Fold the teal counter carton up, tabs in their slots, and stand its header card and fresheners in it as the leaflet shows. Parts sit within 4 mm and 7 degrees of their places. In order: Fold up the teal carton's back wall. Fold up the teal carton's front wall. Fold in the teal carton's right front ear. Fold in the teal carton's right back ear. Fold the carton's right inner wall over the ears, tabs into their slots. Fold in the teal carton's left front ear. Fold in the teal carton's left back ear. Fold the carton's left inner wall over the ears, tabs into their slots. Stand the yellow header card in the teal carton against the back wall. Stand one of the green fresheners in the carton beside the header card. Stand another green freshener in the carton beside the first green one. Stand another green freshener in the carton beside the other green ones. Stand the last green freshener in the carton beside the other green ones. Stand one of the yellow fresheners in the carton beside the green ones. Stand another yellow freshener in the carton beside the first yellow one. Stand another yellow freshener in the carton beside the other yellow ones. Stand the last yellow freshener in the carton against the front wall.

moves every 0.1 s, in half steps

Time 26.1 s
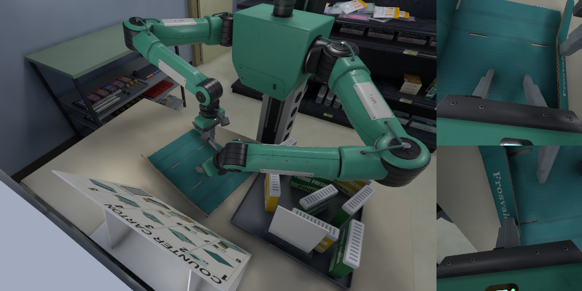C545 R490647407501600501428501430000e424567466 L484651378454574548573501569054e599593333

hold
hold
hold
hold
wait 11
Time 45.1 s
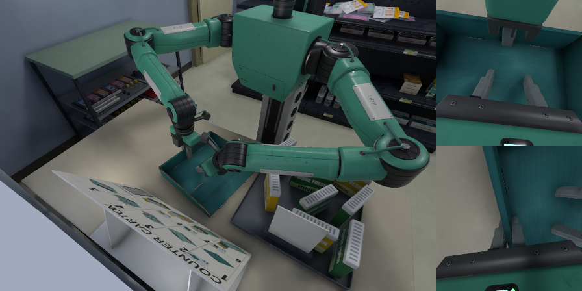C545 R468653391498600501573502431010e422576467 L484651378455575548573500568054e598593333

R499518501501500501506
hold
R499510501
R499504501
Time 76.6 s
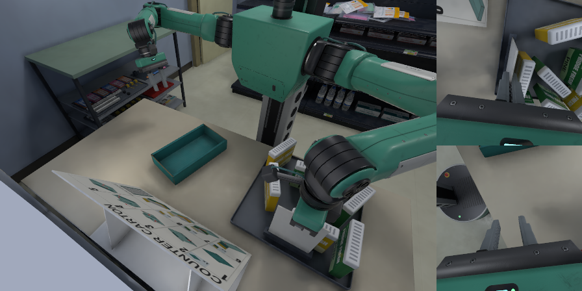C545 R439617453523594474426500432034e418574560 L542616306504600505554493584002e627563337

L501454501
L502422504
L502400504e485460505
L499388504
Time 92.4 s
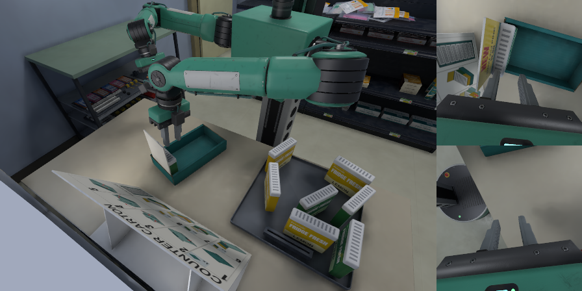C545 R438617454523594474426500432034e418574560 L463616372491599491566513574034e554549348

L612486454504464498500e595486460
L615496454504464498500e601494463
L613500456504464498500e604498469
L615500454506464497500e608502473
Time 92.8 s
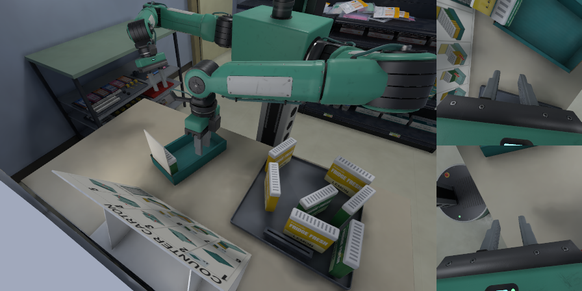C545 R438617453523594474426500432034e418574560 L488615361494599492543510590034e577547340

L615498454504464498500e608506478
L616500456504462498500e613510485
L616500456504464498500e612514493
L615498454506464497500e616520497
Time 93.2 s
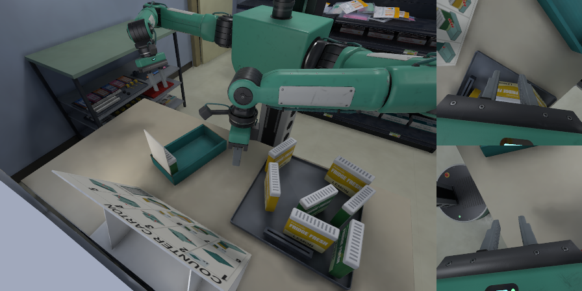C545 R439617453523594474426500432034e418574560 L513614351496600493516507598034e603549337

L615498454506464497500e612524504
L613500456504464498500e611528511
L615500454504462498500e612532518
L616500456504464498500e608538525
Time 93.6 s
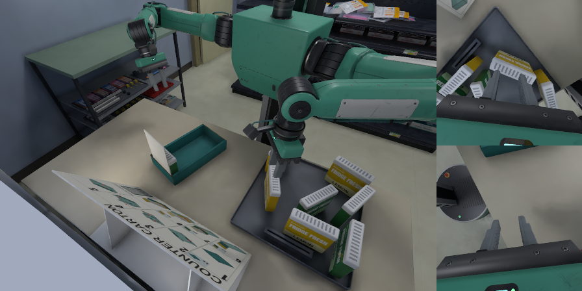C545 R439617453523594474426500432034e418574560 L538614341498600497488503599034e629555340

L613498456504464498500e601542530
L610502456504464498500e594546534
L608510459504466498500e586550537
L587526466503472497500
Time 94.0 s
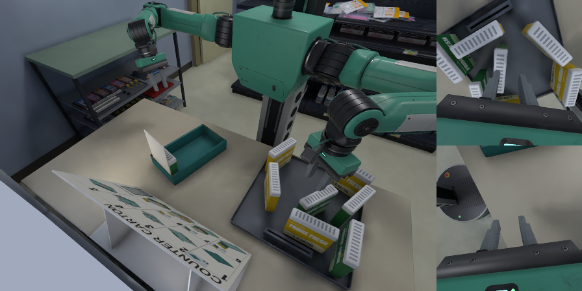C545 R439617453523594474426500432034e418574560 L561616332499600500463500593034e652566348

L550544482503484497500
L520542494
L504518498499498499500
hold
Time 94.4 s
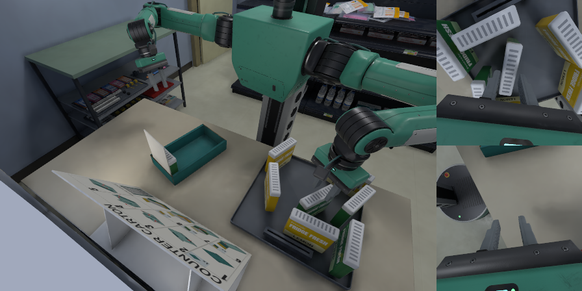C545 R439617453523594474426500432034e418574560 L566623330500600500458500591034e657571350

hold
L501502501500500500511
L501506501
L501510501
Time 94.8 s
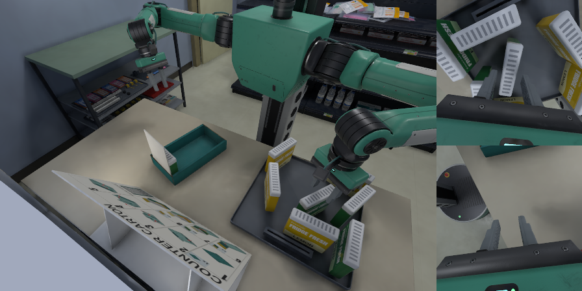C545 R439617453523594474426500432034e418574560 L566624330500600500458500591045e657571350

L500514503
L500518503
L501520501
L501516501
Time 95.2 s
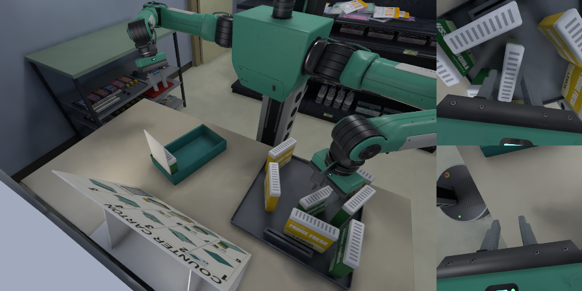C545 R439617453523594474426500432034e418574560 L566628330500600500458500591045e657572350

L501512501
hold
L501500501
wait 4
L500498503
hold
hold
hold
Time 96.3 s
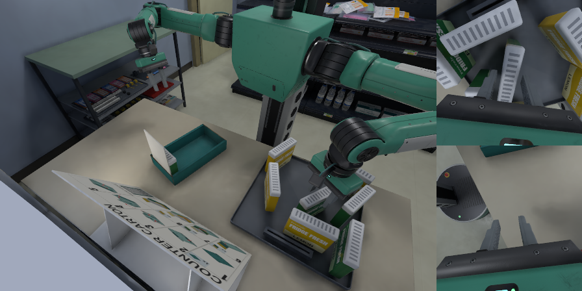C545 R439617453523594474426500432034e418574560 L565629330500600500458500591045e657572350

L500498500500500500460
L500498500500500500460
L501498501500500500461
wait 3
L500496503
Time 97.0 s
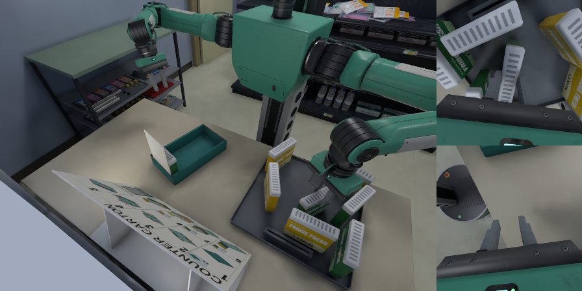C545 R439617453523594474426500432034e418574560 L565629330500600500458500591029e657572350

L500492503
L501470501
L501436501
L500404503e493472499
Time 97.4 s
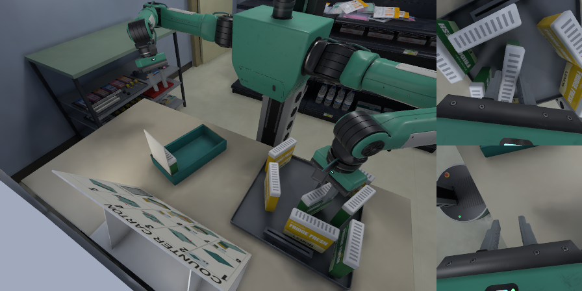C545 R439617453523594474426500432034e418574560 L565622330500600500458500591029e657571350

L502386504
L485388508500506500500
L455406515500520500500
L424438525499534499500
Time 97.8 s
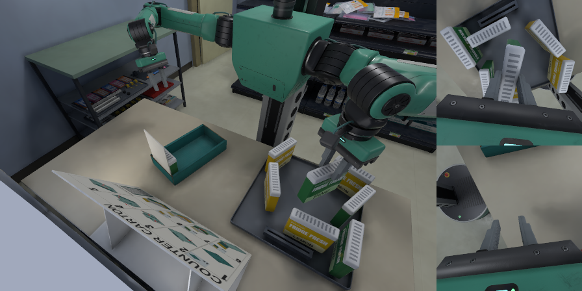C545 R439616453523594474426500432034e418574560 L561599331500600500464500593029e651562348

L399474534500544500500e411440469
L388496537500548500500e402444470
L386502536499550501500e394458472
L385502537500550503500e390466476
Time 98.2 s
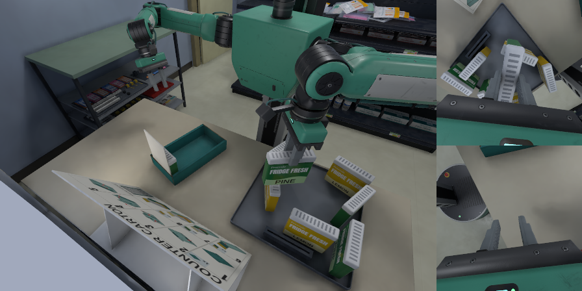C545 R439617453523594474426500432034e418574559 L537597338501600500500500600029e630550341

L387504539500550503500e385470482
L385502537499550501500e382478488
L386502536499550501500e382484493
L386502536499550501500e383490499
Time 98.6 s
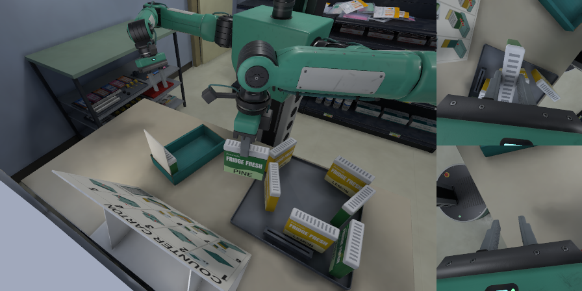C545 R439617453523594474426500432034e418574560 L511598347501600500538500593029e604545339

L386504536500550503500e381494506
L389506539501548501500
L392510544499542501500
L401520555499532501500
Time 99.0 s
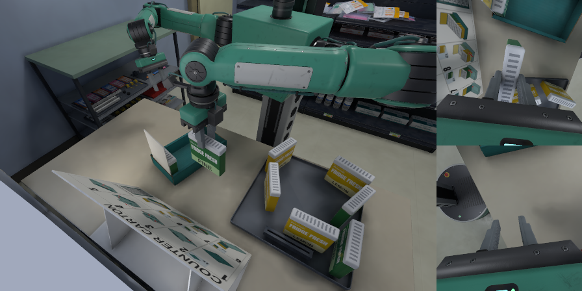C545 R438617453523594474426500432034e418574560 L486600355501600500568500574029e578544341

L411530570499518501500
L422538577e408510531
L426540579e412512535
L436536571501500501500e420516535
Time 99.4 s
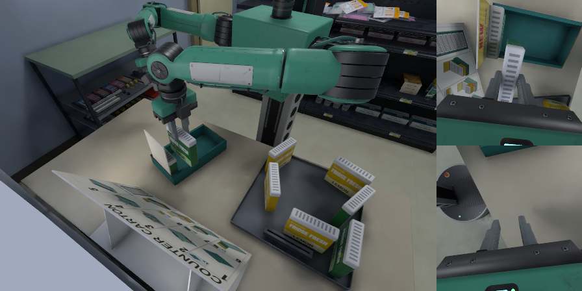C545 R438617454523594474426500432034e418574560 L467608372500600500574500568029e557547348

L452528554
L471518533
L490506513
hold
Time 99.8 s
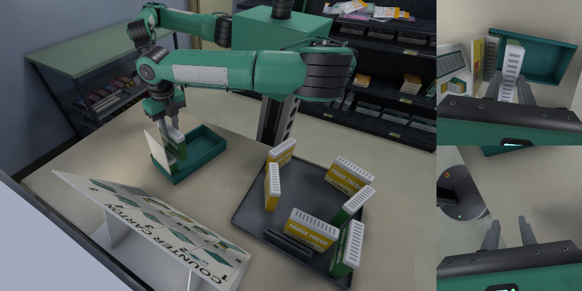C545 R438617453523594474426500432034e418574560 L459613381500600500574500568029e548549352

hold
hold
hold
hold
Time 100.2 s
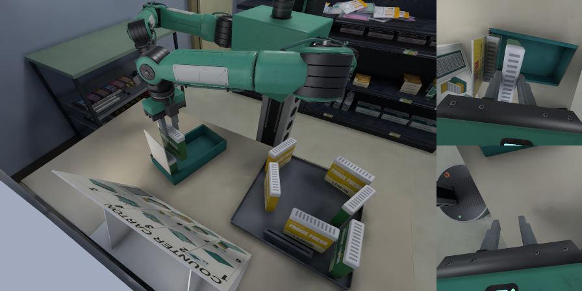C545 R438617453523594474426500432034e418574560 L459612380500600500574500568029e548549352

L506498500
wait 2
L503496500
hold
L503502500499500501500
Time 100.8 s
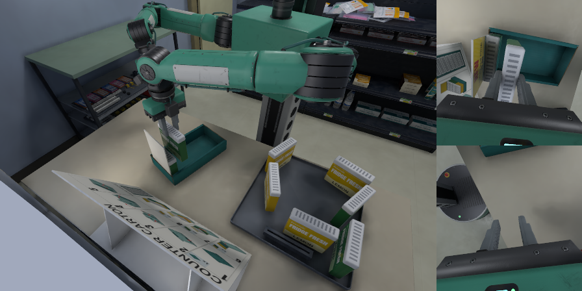C545 R438617453523594474426500432034e418574560 L459613380500600500574500568029e548549352

L503526503493500507500
L503552503488500513500
L504560501488502513500
L506556503492500512500
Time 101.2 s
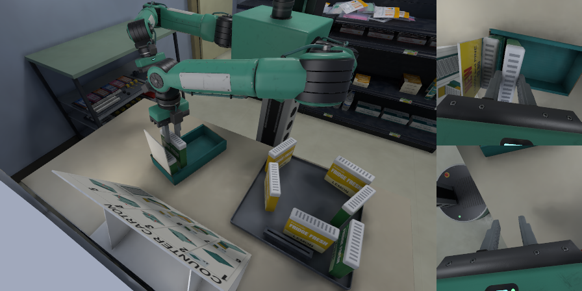C545 R438617453523594474426500432034e418574560 L459622381493599493574510567029e549551351

L504540501496500507500
L503526500
L503510500
hold
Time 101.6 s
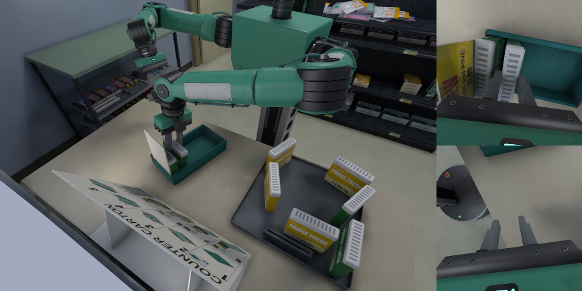C545 R438617453523594474426500432034e418574560 L460629381490599491573514567029e549554350

hold
L503498500500500500510
L503498500500500500505
hold
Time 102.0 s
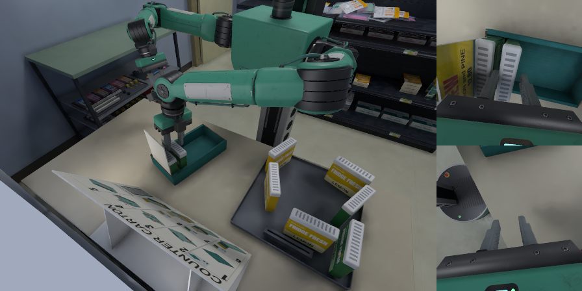C545 R438617453523594474426500432034e418574560 L460629381490599491573514567034e549554350

hold
L504482501
L506454503
L523436497500494500500
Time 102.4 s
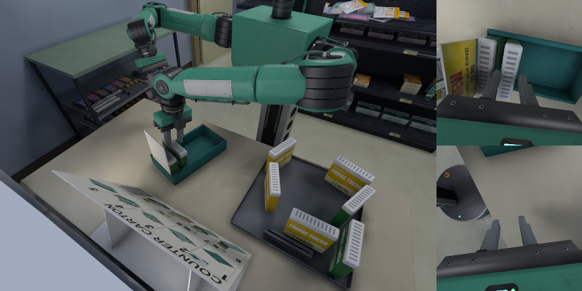C545 R438617453523594474426500432034e418574560 L460625381490599491573514567034e550552350

L550434484500486500500e546460489
L577450471503478500500e571466477
L601476460504470498500e590482466
L612494454504466498500e599492465
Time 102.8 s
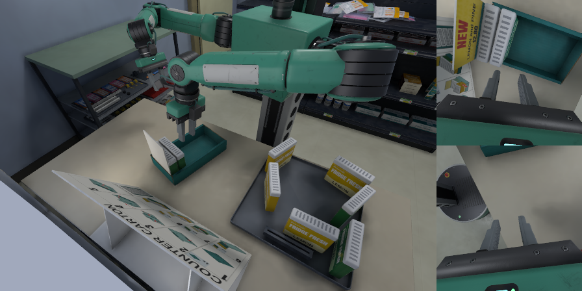C545 R439617454523594474426500432034e418574560 L475615375491599491561513578034e566545345

L615500454504466498500e605498467
L616500456504466498500e608504473
L616498456504466498500e613506480
L616500456504464498500e616512485
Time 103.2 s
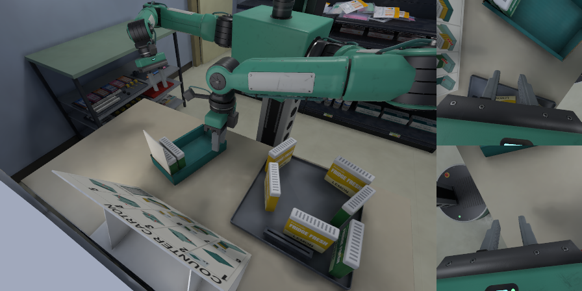C545 R438617453523594474426500432034e418574560 L500614365493599492539510591034e591545339

L613500456504464498500e616516491
L615500454504466498500e617522498
L615498454504466498500e618526506
L616500456504464498500e619534514
